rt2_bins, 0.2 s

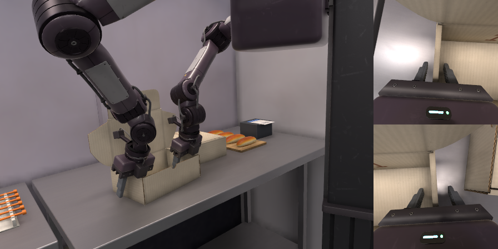R 407 -123 25, 36 -16 -92, -21 -97 9, 62. L 458 114 25, 40 -1 -92, -24 -97 -10, 40. Base. Camera -93 692 367, 49 -85 -20, -87 -48 -7

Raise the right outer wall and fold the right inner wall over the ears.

0 129 129 139 134 131 127 112 128 127 140 123 133 128 163 128 128 128
